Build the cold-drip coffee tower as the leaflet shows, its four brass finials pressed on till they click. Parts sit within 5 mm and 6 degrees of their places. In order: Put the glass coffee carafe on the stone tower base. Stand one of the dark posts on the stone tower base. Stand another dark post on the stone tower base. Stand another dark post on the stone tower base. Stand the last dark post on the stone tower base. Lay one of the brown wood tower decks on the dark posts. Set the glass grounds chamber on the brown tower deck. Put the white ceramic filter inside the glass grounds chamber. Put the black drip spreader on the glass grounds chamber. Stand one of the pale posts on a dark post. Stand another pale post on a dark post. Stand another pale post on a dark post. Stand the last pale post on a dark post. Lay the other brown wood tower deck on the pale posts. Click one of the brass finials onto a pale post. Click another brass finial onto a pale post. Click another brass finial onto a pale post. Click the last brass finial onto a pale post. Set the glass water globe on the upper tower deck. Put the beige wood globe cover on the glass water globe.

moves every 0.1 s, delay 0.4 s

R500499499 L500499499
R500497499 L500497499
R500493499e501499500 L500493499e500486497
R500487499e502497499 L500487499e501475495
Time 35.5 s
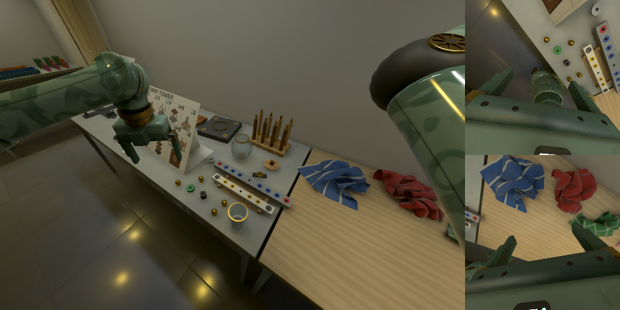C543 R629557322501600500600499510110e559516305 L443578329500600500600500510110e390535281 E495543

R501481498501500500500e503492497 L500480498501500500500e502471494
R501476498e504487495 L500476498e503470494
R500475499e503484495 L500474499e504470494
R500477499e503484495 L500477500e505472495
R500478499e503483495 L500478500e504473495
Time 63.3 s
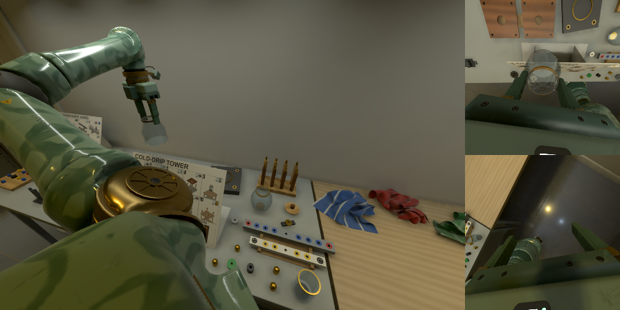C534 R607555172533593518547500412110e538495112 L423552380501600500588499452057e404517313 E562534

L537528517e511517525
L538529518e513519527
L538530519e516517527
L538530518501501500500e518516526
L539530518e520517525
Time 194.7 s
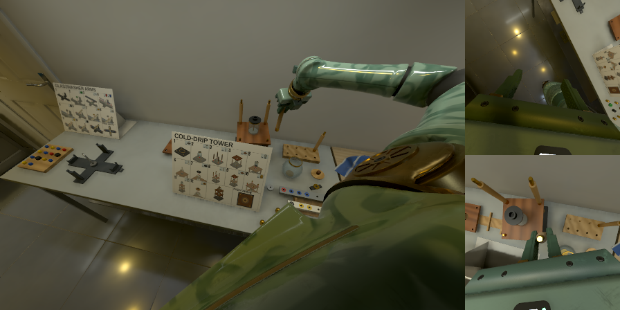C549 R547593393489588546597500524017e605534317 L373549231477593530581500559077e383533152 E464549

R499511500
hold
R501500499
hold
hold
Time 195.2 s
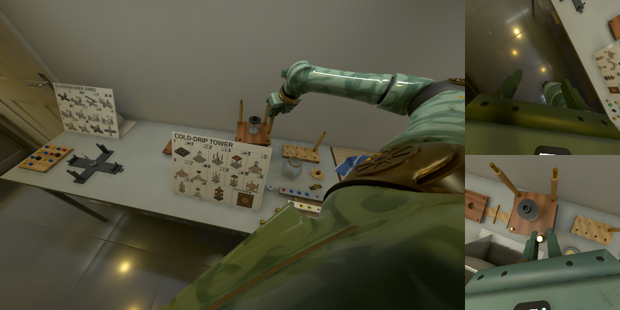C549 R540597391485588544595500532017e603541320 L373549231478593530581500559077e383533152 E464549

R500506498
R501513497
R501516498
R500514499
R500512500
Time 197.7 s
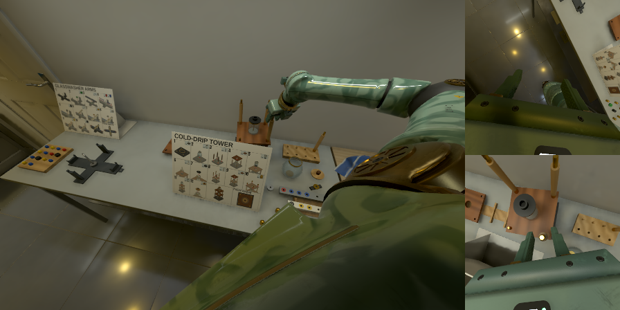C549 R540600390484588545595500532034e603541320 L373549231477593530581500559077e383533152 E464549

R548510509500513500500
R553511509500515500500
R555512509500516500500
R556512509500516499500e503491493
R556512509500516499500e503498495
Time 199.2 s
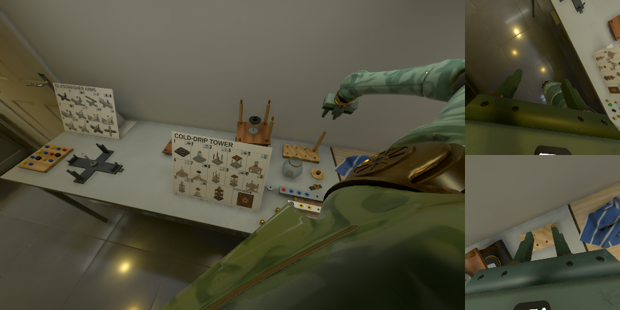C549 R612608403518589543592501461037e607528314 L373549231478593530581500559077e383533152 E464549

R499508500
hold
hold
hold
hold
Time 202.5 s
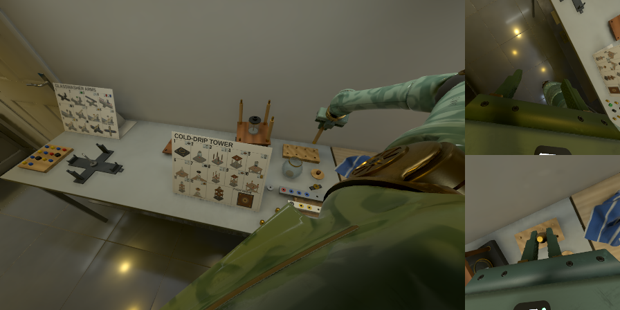C549 R605619399518588544593500462017e606533316 L373549231477593530581500559077e383533152 E464549

R449483479500491500500e501497497
R448482482500491500500
R447482484499490501500
R447481488499490500500
R447480493500489500500
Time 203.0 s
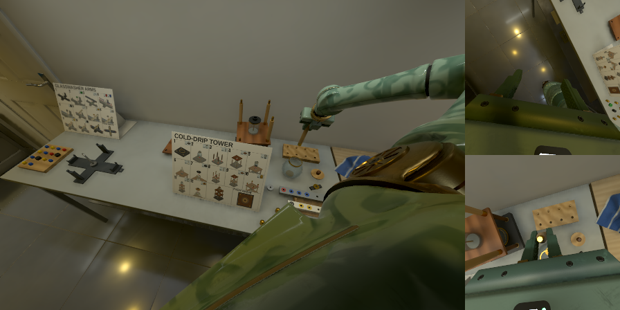C549 R579610386511588546598500478017e607522312 L373549231477593530581500559077e383533152 E464549

R447479498501489500500
R447478503500489501500
R449478509500489501500
R451478514501489500500e466556526
R452478518501489500500
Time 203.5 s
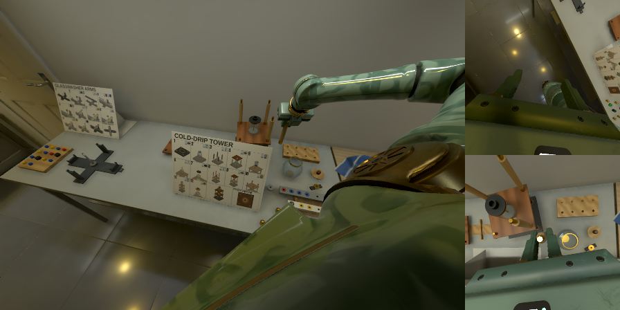C549 R550600380502588547600499497017e607527315 L373549231477593530581500559077e383533152 E464549

R452479520501488500500
R455486518501489499500
R461496516501491500500
R472513512501493500500
R483526508501495500500
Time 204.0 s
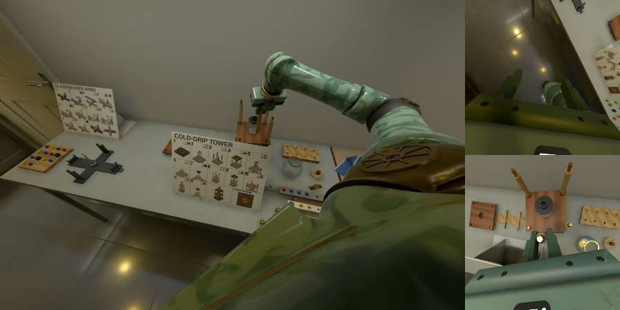C549 R522588386491589546598501518017e592555327 L373549231477593530581500559077e383533152 E464549

R493528504
R499523501
R502513500
hold
hold
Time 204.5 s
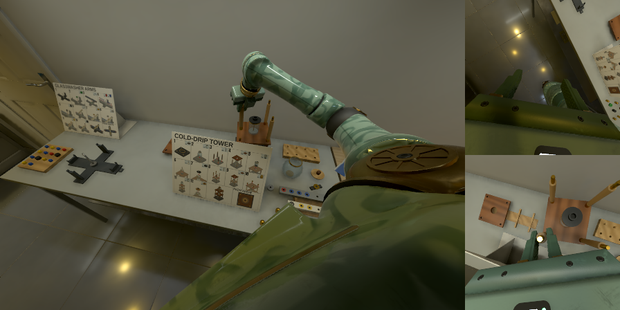C549 R506593393486588545595499532017e574565334 L373549231477593530581500559077e383533152 E464549

hold
R501507498498500500500
R501513496498500501500
R501515497499500501500
R501513498
R501511499
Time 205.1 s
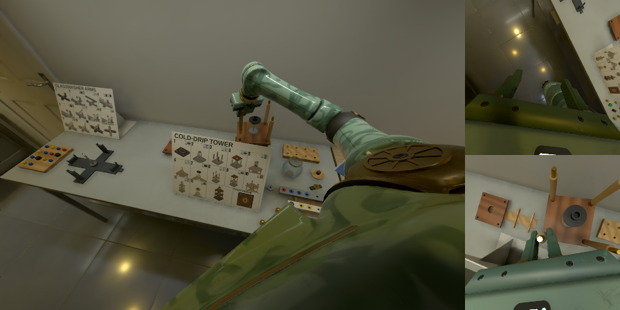C549 R506597393485588545595500532017e575567333 L373549231478593530581500559077e383533152 E464549

R500509500
R500510500
R500513499
hold
R500514500
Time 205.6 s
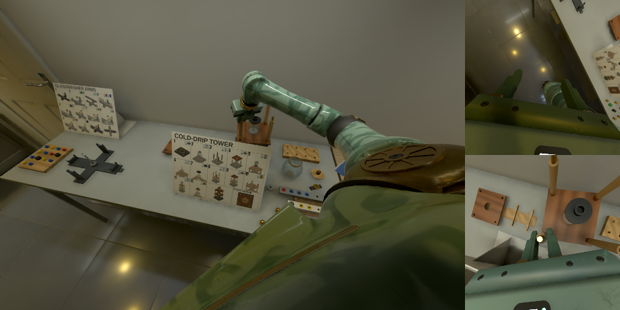C549 R506605392485589543595501532017e576570331 L373549231478593530581500559077e383533152 E464549

hold
hold
R500505501495500499500
R500497502494499498500
R499490504
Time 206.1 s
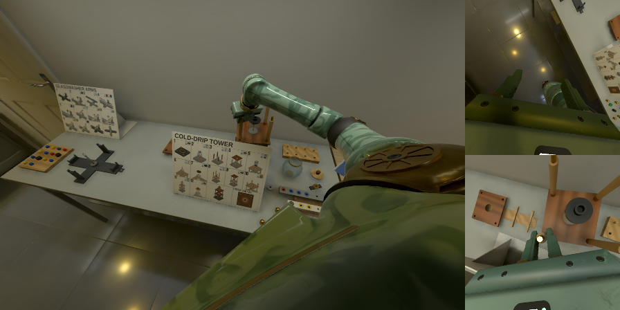C549 R506605392484588546595501531017e576570332 L373549231477593530581500559077e383533153 E464549

R499485503
R500489500
R500495500
hold
hold
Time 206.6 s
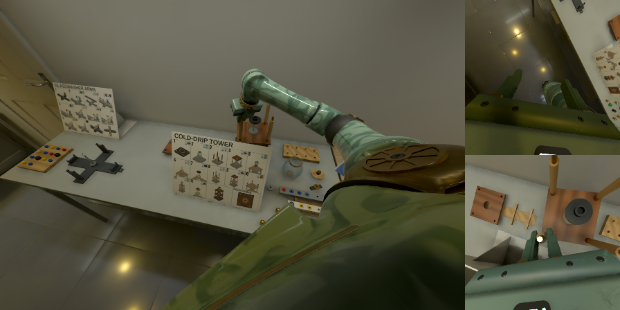C549 R506603392485590541595501532017e574569332 L373549231478593530581500559077e383533151 E464549

hold
hold
hold
hold
R500505498501500500500
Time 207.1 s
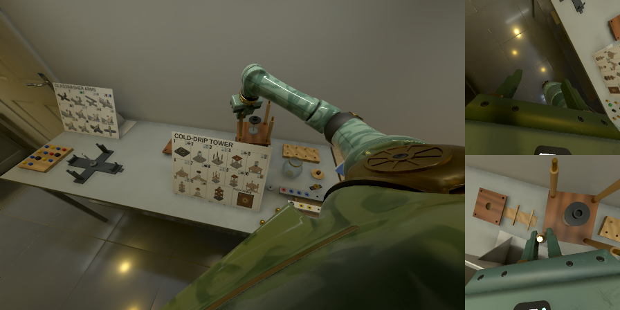C549 R506601393485590541595501532017e574568333 L373549231477593530581500559077e383533152 E464549

R500511495503500500500
R500512496
R500510498
R501510500
R500511500
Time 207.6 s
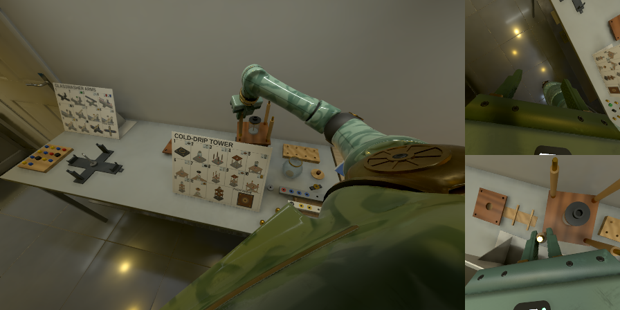C549 R506601392485590541595501532017e574568332 L373549231478593530581500559077e383533152 E464549

R500507499
hold
hold
hold
R500500500500500500517
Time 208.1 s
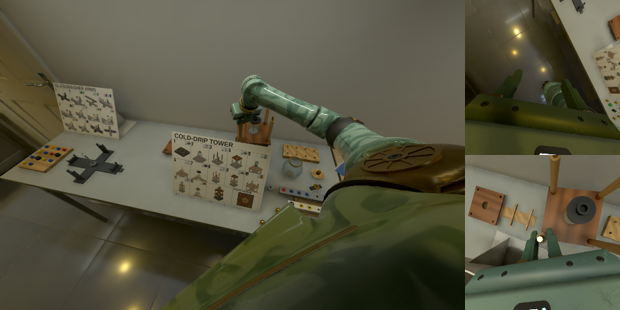C549 R506608392485589543595500532017e575571331 L373549231478593530581500559077e383533152 E464549

hold
hold
hold
R500494500 L498504498500499500508
R500486500 L495513496500497499500
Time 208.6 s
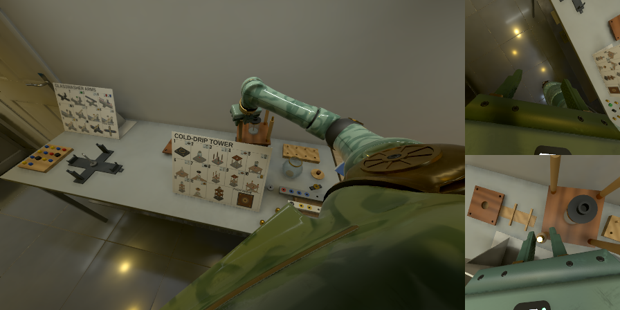C549 R506608392485589544595500532034e575571331 L373549231477593530581500559077e383533152 E464549

R501474499 L491524492499493498500
R501463499 L487535488499490498500
R503458496 L484542486499489498500
R506459490500498500500 L483546485498488497500
R511462481499496500500 L482547485498487497500
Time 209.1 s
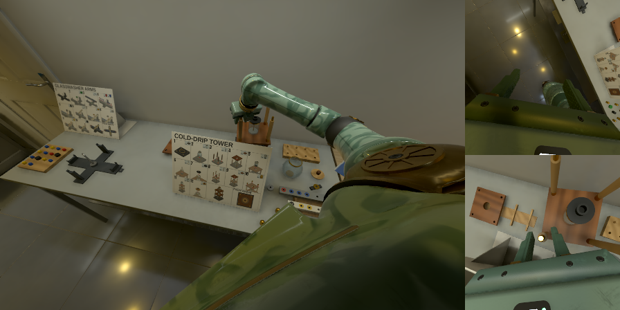C549 R506604391485589543595500532034e575570331 L371553230477593529578500562085e384534150 E464549

R517465473498494499500 L482547485499487497500
R520467468498493499500e515486496 L483547485499487498500e507506493
R521468466498492498500e527476490 L482547484499487498500e504506496
R521469466497492498500e530466488 L482547485499487497500e501504499
R521468466497493499500e528467486 L482547485498487497500
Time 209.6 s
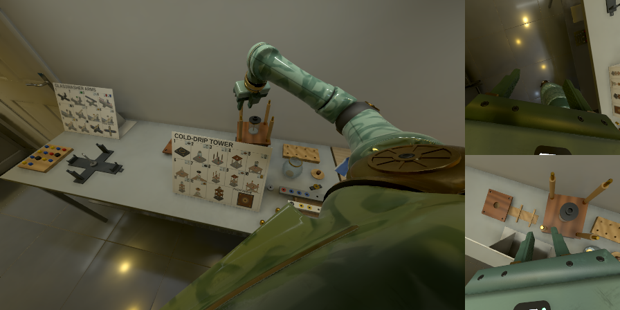C549 R509583386484589542593500536034e579561333 L362577222477595521563498578085e390537142 E464549

R520470465497493499500 L483547485498487497500
R520469466497492499500 L482547486499487497500
R520469467497492499500 L482547486499487498500
R519471469498493499500 L482548485498487498500
R516477475498495499500 L483546485498488498500
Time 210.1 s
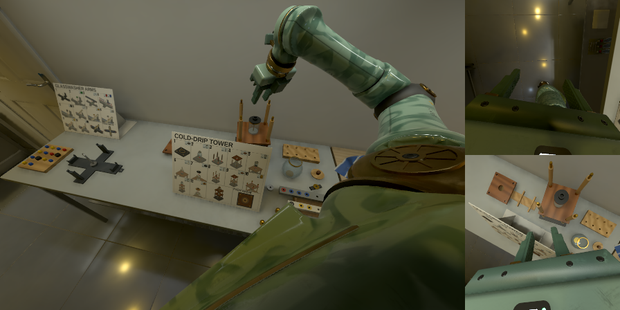C549 R520566368480591537588499548034e593547328 L352603214478597512542498591085e391540141 E464549

R511484482498496499500 L484543487499488497500
R506491490 L486536490499490498500
R503497496499499500500 L490525493499493499500
L494514496499496500500
L498505498500498500500
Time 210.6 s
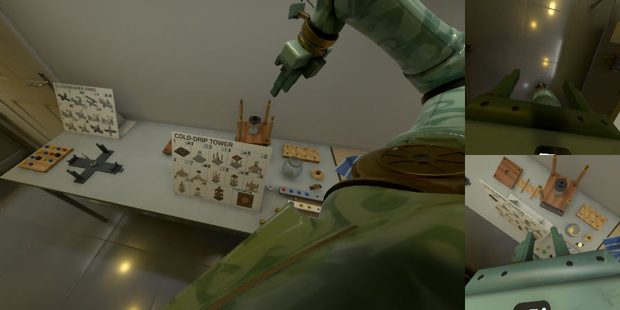C549 R530551352478592532581500558034e604534319 L343629206481598504520499598085e386540148 E464549

hold
hold
L500500500 B500501498
B500502494
B500505488
